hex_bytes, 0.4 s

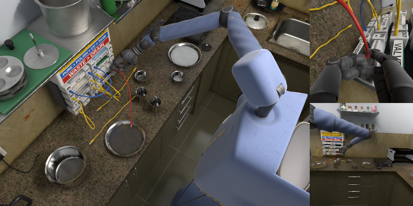R -257 1311 1123, -76 52 -39, -53 -84 -10, 0, tips 0 1 160, 15 15 178, -15 -25 119. Base. Camera 1502, 0 83 55, 100 0 0

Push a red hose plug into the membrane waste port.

7CB8148227EB7E57FBFFF800800800800800800800800800800800800
